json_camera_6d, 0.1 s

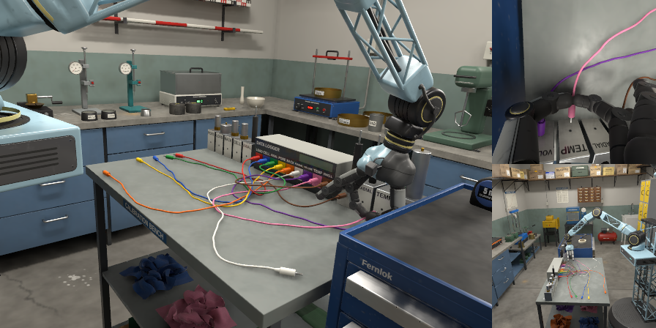R 276 122 878, -26 89 37, -66 -44 61, 0, tips 0 -14 158, 30 110 169, 0 7 161, -30 110 168. Base. Camera 1242, 6 -95 -29
{"arm": {"position": [0.276, 0.122, 0.878], "rotation": [-0.706, 0.082, -0.703, -0.658, -0.443, 0.609], "gripper": 0.000, "thumb": [0.000, -0.014, 0.158], "index": [0.030, 0.110, 0.169], "middle": [0.000, 0.007, 0.161], "ring": [-0.030, 0.110, 0.168]}, "base": [0.000, 0.000, 0.000]}

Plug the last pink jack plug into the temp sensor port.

{"arm": {"position": [0.286, 0.117, 0.885], "rotation": [-0.706, 0.082, -0.703, -0.658, -0.443, 0.609], "gripper": 0.000, "thumb": [0.000, -0.011, 0.157], "index": [0.030, 0.110, 0.169], "middle": [0.000, 0.003, 0.158], "ring": [-0.030, 0.110, 0.168]}, "base": [0.000, 0.000, 0.000]}
